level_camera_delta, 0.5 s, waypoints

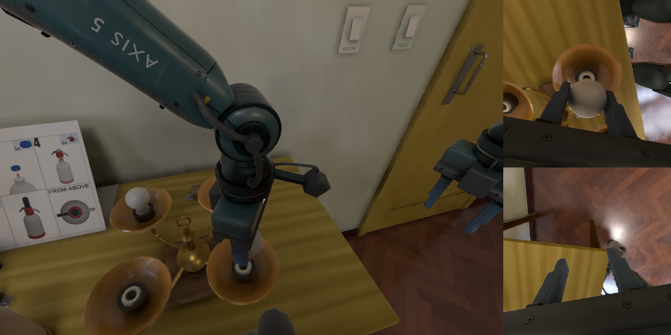R 353 314 257, 0 100 1, 57 1 -82, 54. L -7 314 199, 0 100 0, -30 0 -96, 45. Base. Camera 529, 0 63 77, 100 0 0

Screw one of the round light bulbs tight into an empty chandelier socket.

L492525502500477500497 B500500500
